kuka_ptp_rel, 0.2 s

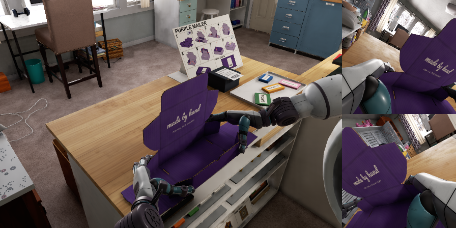R joints 39 68 -63 120 29 -1 99, 517 -124 46, -2 91 -41, 100 2 -2, 119, tips 22 -30 142, 30 148 140, 5 150 140. L joints 2 26 -2 122 68 -48 31, 516 114 43, 3 -90 -43, -100 -4 2, 119, tips 21 26 144, 30 -142 144, 6 -145 144. Torso joints 533. Base. Camera 101 493 652, 61 -56 -57, -68 -73 0

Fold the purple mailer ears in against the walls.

R: PTP_REL {A1 -0.32, A2 0.25, A3 0.21, A4 0.04, A5 -0.02, A6 0.39, A7 0.01}
R: SET_thumb({thumb_x 0.2, thumb_y 0.0, thumb_z -1.0})
R: SET_middle({middle_x 0.4, middle_y 0.3, middle_z -1.3})
L: PTP_REL {A1 -0.12, A2 -1.57, A3 0.86, A4 0.33, A5 -0.72, A6 -1.50, A7 -0.50}
L: SET_middle({middle_x 0.0, middle_y 0.9, middle_z 0.9})
SET_base({forward 0.2, left 0.3, turn_left -0.05})
